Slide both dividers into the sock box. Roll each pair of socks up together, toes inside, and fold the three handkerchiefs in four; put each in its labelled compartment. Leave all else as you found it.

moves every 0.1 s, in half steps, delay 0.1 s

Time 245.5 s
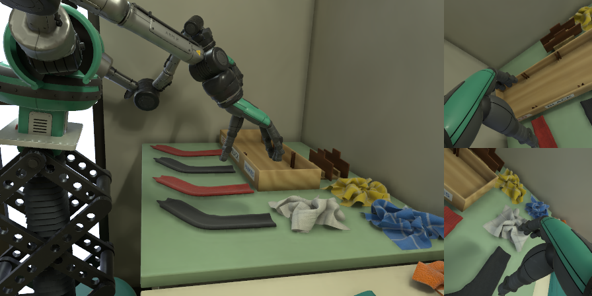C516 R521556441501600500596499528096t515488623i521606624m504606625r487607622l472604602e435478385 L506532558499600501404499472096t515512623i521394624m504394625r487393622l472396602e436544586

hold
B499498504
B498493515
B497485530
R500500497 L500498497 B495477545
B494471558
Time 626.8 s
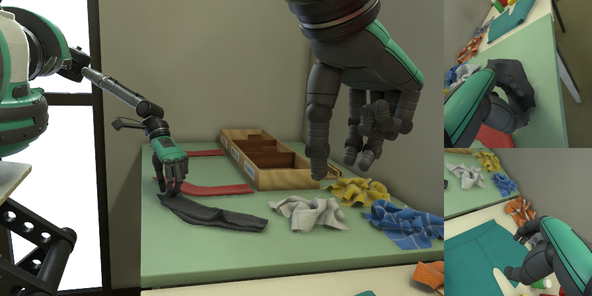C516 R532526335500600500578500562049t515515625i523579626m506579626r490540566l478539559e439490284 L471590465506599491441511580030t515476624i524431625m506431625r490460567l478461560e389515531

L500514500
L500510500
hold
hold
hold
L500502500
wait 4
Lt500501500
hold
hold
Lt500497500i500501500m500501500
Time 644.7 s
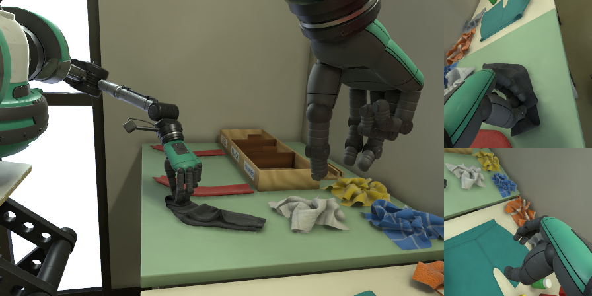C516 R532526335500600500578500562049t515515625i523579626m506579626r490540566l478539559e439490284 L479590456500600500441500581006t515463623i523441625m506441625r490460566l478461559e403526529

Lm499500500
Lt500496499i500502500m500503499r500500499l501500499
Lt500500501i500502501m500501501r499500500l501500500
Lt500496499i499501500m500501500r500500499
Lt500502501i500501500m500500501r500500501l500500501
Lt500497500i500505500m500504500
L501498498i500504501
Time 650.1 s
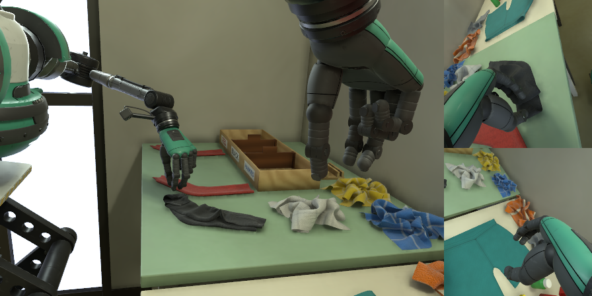C516 R532526335500600500578500562049t515515625i523579626m506579626r490540566l478539559e439490284 L475584463501600499441502581019t515470624i524436626m506436626r490460566l478461560e395520531

L497502500498500499500t500505500i500496500m500496500
L498502499498500499500i500497500m500496500
L498500499497500498500t500504500i500496500m500495500
L498502499t500503500m500497500
L499500502497500498500t500505500i500495500m500495500
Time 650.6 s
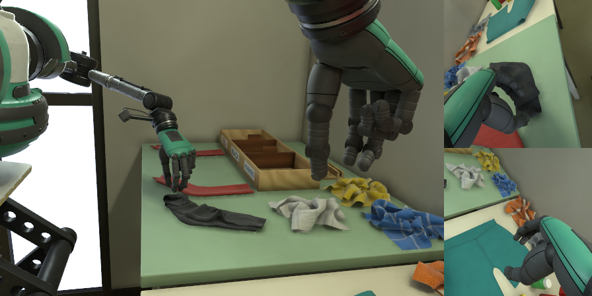C516 R532526335500600500578500562049t515515625i523579626m506579626r490540566l478539559e439490284 L475584463503600496441505581031t515476625i524430626m506429626r490460566l478460560e394519531

L498502499m500497500
Lt500506500i500495500m500495500
L498502499498500499500t500503500m500497500
L498500499497500498500t500506500i500495500m500495500
hold
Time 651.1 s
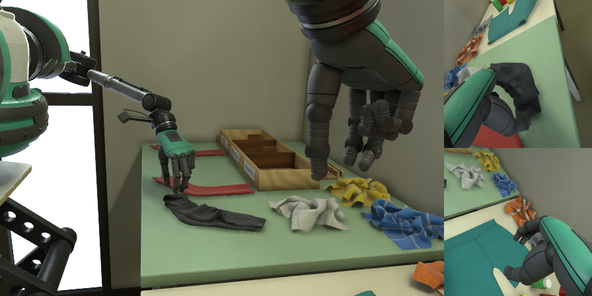C516 R532526335500600500578500562049t515515625i523579626m506579626r490540566l478539559e439490284 L475585463504600495441507581044t515482624i524424626m506424626r490460566l478460560e393519531

hold
L500500500
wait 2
L500508500t500499500
L500518500t501500500
L500524500t501500500
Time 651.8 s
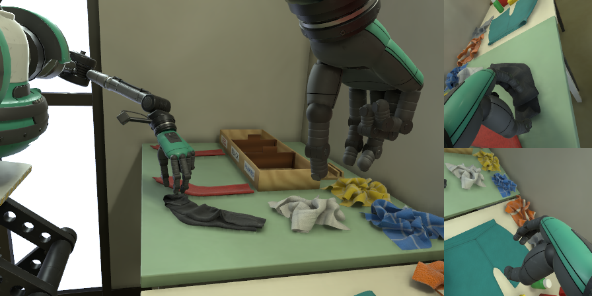C516 R532526335500600500578499562049t515515625i523579626m506579626r490540566l478539559e439490284 L475586463504600494441508581050t515486624i524421626m506420626r490460566l478460560e393519531

L500522500t500501500
L500518500
L500514500
L500512500
L500512500
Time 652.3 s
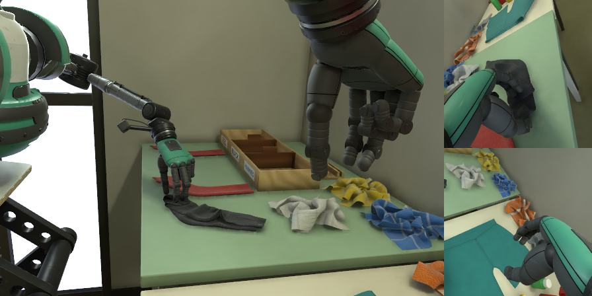C516 R532526335500600500578500562049t515515625i523579626m506579626r490540566l478539559e439490284 L475591463504600494441508581051t515487624i524421626m506420626r490460566l478460560e394521531

hold
L500504500
hold
Lm500499499
Li499499499
Lm501499500
hold
L500502500
hold
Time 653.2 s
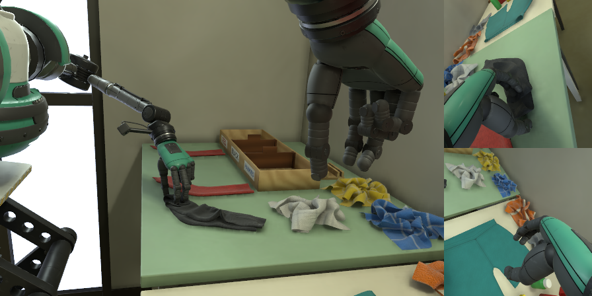C516 R532526335500600500578499562049t515515625i523579626m506579626r490540566l478539559e439490284 L475592463505600494441508581052t515487624i523420625m507420625r490460566l478460560e394522530

Li500500501
Lt500499500
Li501500501
Lm499500500
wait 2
Lt500498500i500501499
L501502498t500492499i499504499m500503499r500500499l501500499
L502502497499498502500t501485498i499508499m500507499r500500497l501500497
L504502495t501477496i499512499m500511498
L504502495t501481496i499512498m500511498r500500497l501500497
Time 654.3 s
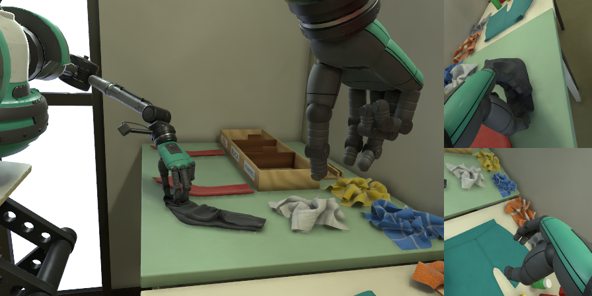C516 R532526335500600500578500562049t515515625i523579626m506579626r490540566l478539559e439490284 L475592462504600493441508580036t516476623i523425625m506425624r490460564l479460558e394522530

L502500497t501486496i499510498m500510498r500500497l501500498
L502500497t499511503i501496501m500496502r500500503l500501503
L502502497t498517504m500494503r500500502l500500502
L504502495t499513504i501496502m500497503r500499504l500500503
L504502495i501499501r500500502
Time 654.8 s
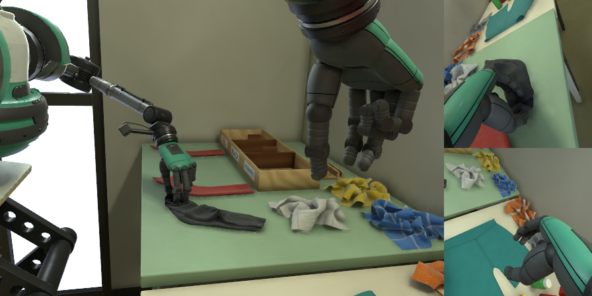C516 R532525335500600500578499562049t515515625i523579626m506579626r490540566l478539559e439490284 L476592461504600493440508580029t515474624i523430625m506430624r490460564l479461558e395523530

L504502495t500498501i500503501m500503501
L504502495t500493499i500501500m500501500
L504502495t501485497i499504499m500504499r500500498l500500498
L504502495t502478493i499508497m500508497r500500497
Lt500502501i500500501m500500501r500500501l500500501
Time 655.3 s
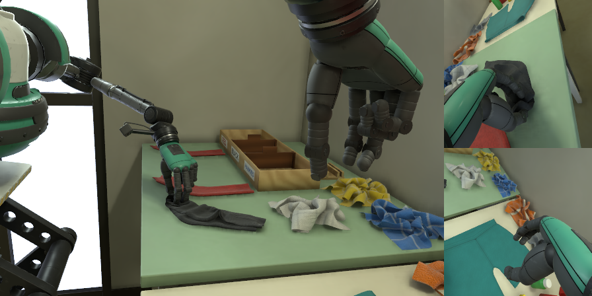C516 R532526335500600500578500562049t515515625i523579626m506579626r490540566l478539559e439490284 L477592460504600493440508580015t516465623i523435624m506436624r490460565l479461558e396524530

L502502497t499508503i501500502m500500502
L502500497t499508503i501500501m500501502
L504502495i500499500m500499500r500499500
L504502495t501491498i500503499m500503499r500499498l500500499
L502502494t500499500i500500501m500501501r500499500l501500500
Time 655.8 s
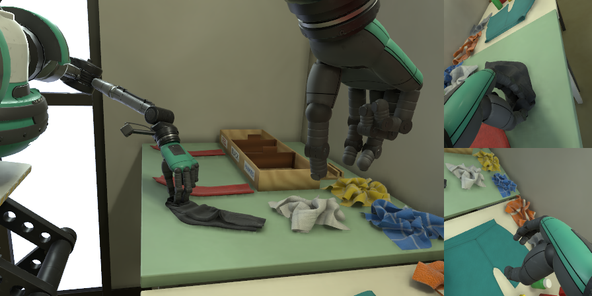C516 R532525335500600500578499562049t515515625i523579626m506579626r490540566l478539559e439490284 L478592459504600493441508580014t515467624i523439624m506439624r490460566l479461560e397524530

L502502494t500498501i501501501m500502502l501500500
L502502494t499499501i500502501m500502501r500500501
L504502495i500503501m500503501
L504502495t500495500i500503501m500503501
Lt500495500i501504500m500503501l499500500
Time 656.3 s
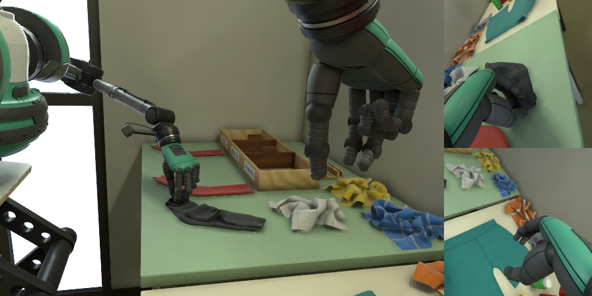C516 R532525335500600500578499562049t515515625i523579626m506579626r490540566l478539559e439490284 L478592458504600493440508580005t515464625i523444625m506444625r490459566l479461560e398525529

L501502498t500494500i501505500m501504501
Lt500492499i500505500m501504500
Lt500494499i500506499m500505500
L498504499t500494498i499505499m500502499
Lt501482494i498507497m499507496r500500498l501500499
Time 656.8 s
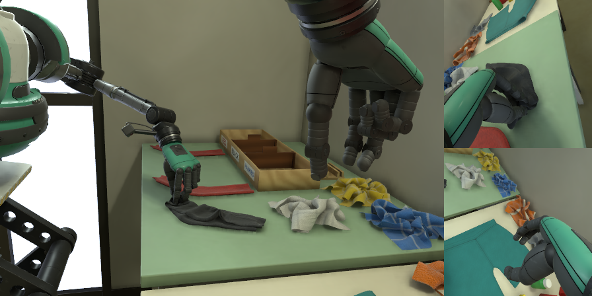C516 R532526335500600500578499562049t515515625i523579626m506579626r490540566l478539559e439490284 L479592458504600493440508580000t515464626i525449626m507448626r490459566l478461560e399525529

Lt502471488i496511495m499512493r500500497l501500497
Lt504465484i495514494m498515492
Lr500500497l501500497
Lt504464484r500500497
Ll500500498
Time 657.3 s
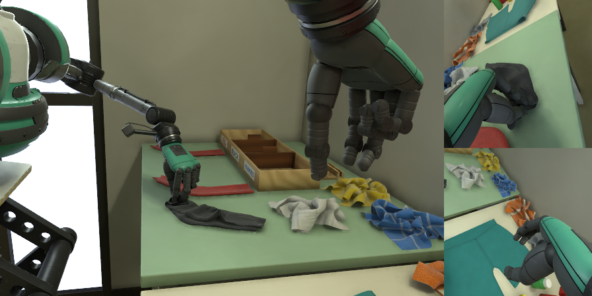C516 R532525335500600500578499562049t515515625i523579626m506579626r490540566l478539559e439490284 L479592458504600493441508580000t515463626i525453625m507449625r490459562l479461556e399526529

Li494511495r499500497l500500498
Lt504465484l500500498
Li496513494r500499497l500499498
L501500498503500502500l500499498
L502496497510500507500r500499498
L504492495516502509500l500499499
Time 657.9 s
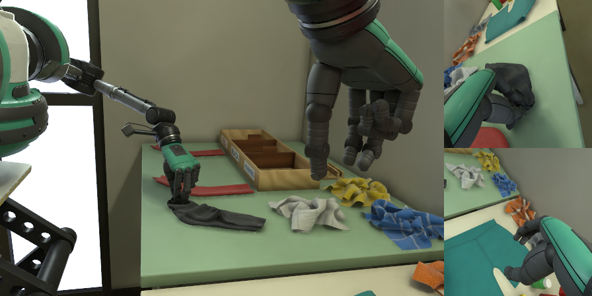C516 R532525335500600500578499562049t515515625i523579626m506579626r490540566l478539559e439490284 L479592457504600494440507580000t512463626i520452625m507449625r490459558l479460553e399526529

L505490494517502510500r499499499l500499499
L505488494517500510500
L503488492518500513500r500499499l500499499
L504490491519500514500r500499499
L510490487524500518500
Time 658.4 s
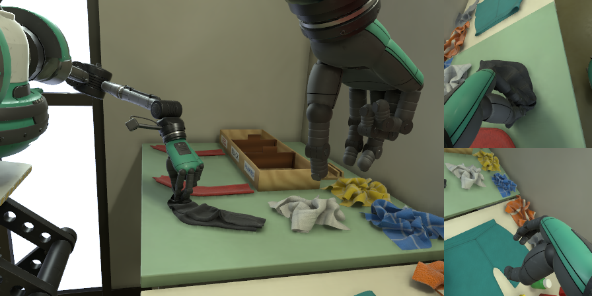C516 R532526335500600500578500562049t515515625i523579626m506579626r490540566l478539559e439490284 L479590457494600508441490580000t512463626i520452625m507449625r490458557l478458551e407528527

L512492484529500521500
L513492482531502523500
L512492484532500521500
L512492484530500520500
L510492483529500519500
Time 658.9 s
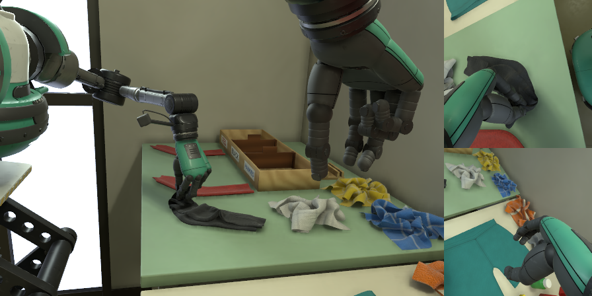C516 R532526335500600500578500562049t515515625i523579626m506579626r490540566l478539559e439490284 L481588454477593530445462575000t512463626i520452625m507449625r490457556l478458551e424532520

L509496484526500519500
L511500486524500518500
L511502486523500517500
L511502486522500514500
L510502487522500514500
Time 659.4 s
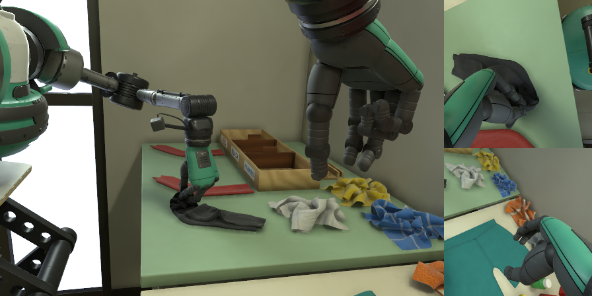C516 R532526335500600500578500562049t515515625i523579626m506579626r490540566l478539559e439490284 L483586451463579549453439564000t512463626i520452625m507450625r490457556l478458551e439533508

L510506487519502514500
L508508486518502513500
L508508486516500512500
L510508487516500509500
L507508490511500508500
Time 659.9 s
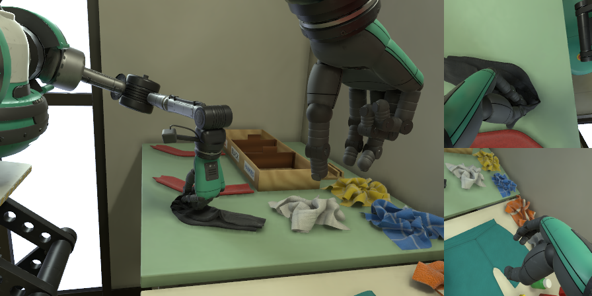C516 R532526335500600500578500562049t515515625i523579626m506579626r490540566l478539559e439490284 L485587448455565561462424553000t512463626i520452625m507450625r490457556l478458551e448533497

hold
hold
hold
L500500500495500494500
L500498500490500490500t505471488i500511495m498510494r500500502l500501501e489494522
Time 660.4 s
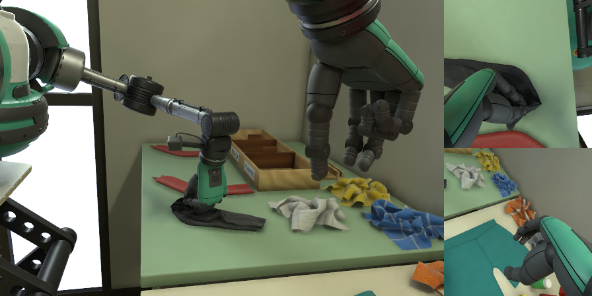C516 R532526335500600500578500562049t515515625i523579626m506579626r490540566l478539559e439490284 L486588447452560564465420549000t512463626i520452625m507450625r490457556l478458551e451533493

L500498500486500489500t504487495i502500499m499500498r500502506l501501502
L502498501484500488500t503495498i502496500m501498500r500502505l501502507
L500500500484500488500t502504499i501487501m502492500r500502507l501502505
L500498500484500488500t502501500i501494501m502496501l500501503
L499496502481500486500t501507499i501490499m501491500r500500504l500500502
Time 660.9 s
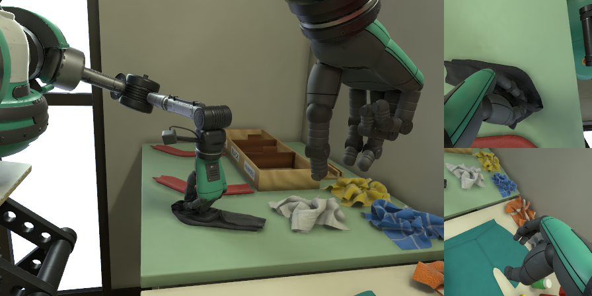C516 R532526335500600500578499562049t515515625i523579626m506579626r490540566l478539559e439490284 L487588447459571557458430557001t515462624i523446625m506445625r490460562l479460556e447533499

L499494502477500483500t500503500i500498499m500497500l500500502
L498496503474500481500t500505500i500496500m499496500
L498498503473500483500t499504500m499498500l500500501
L498496503471500481500l501500501
L498496503473500480500i500498500m500498500
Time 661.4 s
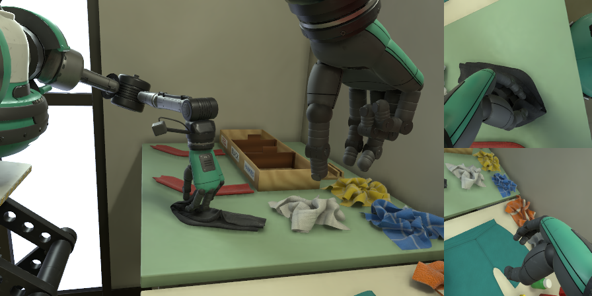C516 R532526335500600500578499562049t515515625i523579626m506579626r490540566l478539559e439490284 L487588446470586542449449569015t515468624i524438625m506438625r490460566l478461559e438534509

L498498503474500481500t500501500
L498498503474498481500t500501500
L496500505471498481500m500499500
L495502506470500480500
L495502506470500480500
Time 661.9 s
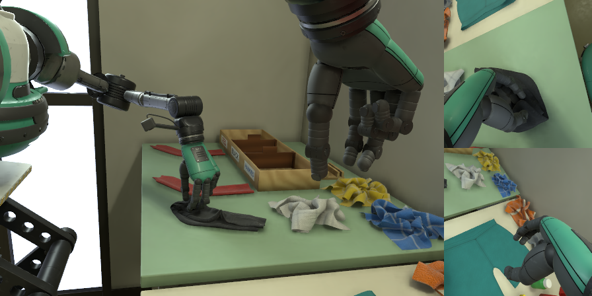C516 R532526335500600500578499562049t515515625i523579626m506579626r490540566l478539559e439490284 L487588446486597520442475578020t515470624i524436625m506436625r490460566l479461559e425535518

L492504507473500480500
L494504508473500480500
L494504508471500479500t500501500i500499500m500499500
L495502506470500480500
L494504508471500481500
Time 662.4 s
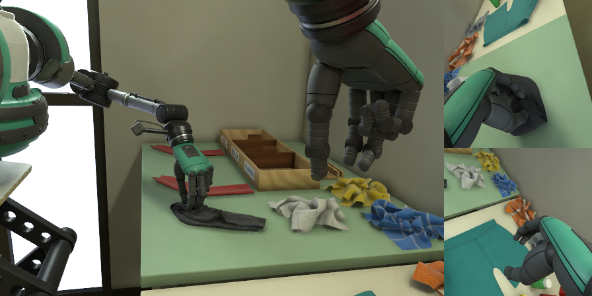C516 R532526335500600500578499562049t515515625i523579626m506579626r490540566l478539559e439490284 L487589447504600496441505580020t515471624i524436625m506435625r490460566l479461559e410534525

L496502505482500487500
hold
hold
Lt501501501
hold
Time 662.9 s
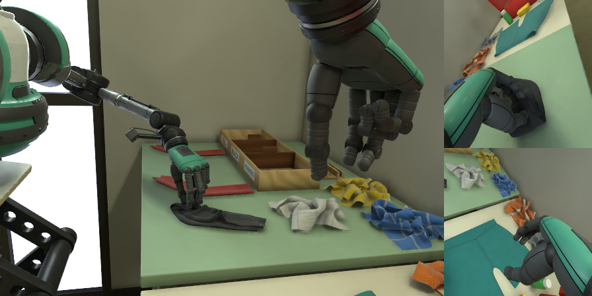C516 R532526335500600500578500562049t515515625i523579626m506579626r490540566l478539559e439490284 L486589447513598483442521579022t515472624i524435625m506434625r490460566l479461559e403532527

L500502500
L500504500
L500506500
L501506498
L501506498
hold
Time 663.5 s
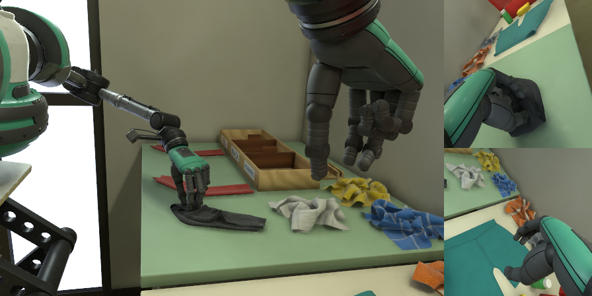C516 R532526335500600500578499562049t515515625i523579626m506579626r490540566l478539559e439490284 L486590447513598483442521579022t515472625i524435625m506434625r490460566l479461559e404533526

hold
L498504499t500501500
hold
hold
L500504500t500501500
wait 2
L500488500
L500470500
L500458500t501501500
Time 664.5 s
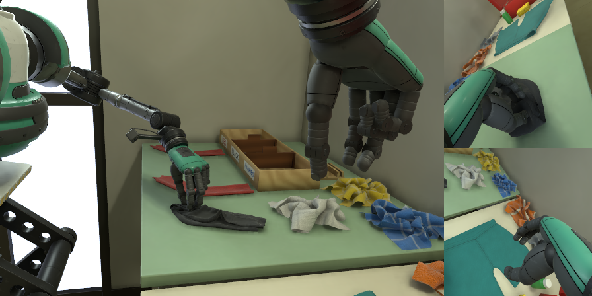C516 R532526335500600500578500562049t515515625i523579626m506579626r490540566l478539559e439490284 L486589447513598484442521579022t515472624i524435625m506434625r490460566l479461559e404533526

L499460502t500501500i500499500m500499500
L490476510502500501500t500501500
L485492521503500502500t500502500i500497500m500498500
L480502527504500505500m500498500
L480504530504500505500t500502500i500498500m500498500
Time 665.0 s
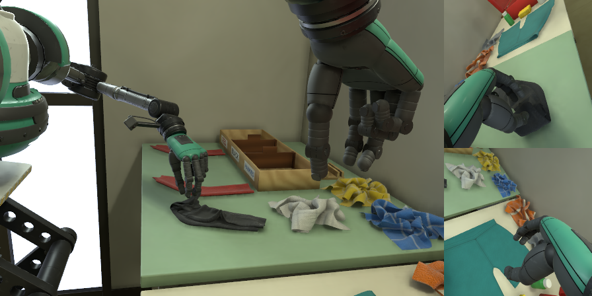C516 R532526335500600500578499562049t515515625i523579626m506579626r490540566l478539559e439490284 L484583450512598485442519579026t515474624i524433625m506433625r490460566l479461559e402529528

L480504530504500505500t500502500i500498500m500498500
L480504527505500504500
L488502516
L495500506
hold
